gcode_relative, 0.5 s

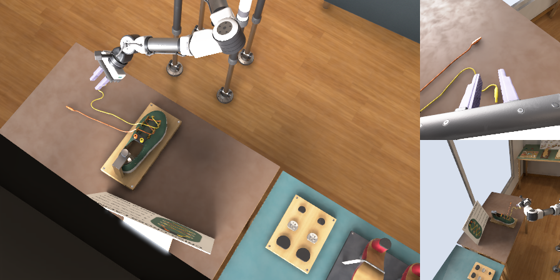R 739 -156 58, 59 -39 -71, -50 -86 6, 30. Base. Camera 1322 504 1699, -34 -10 -93, -48 87 8

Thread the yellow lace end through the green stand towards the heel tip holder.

G91 G1 X-9.4 Y4.3 Z-26.9 A3.4 B-1.5 C-7.2 S30.3
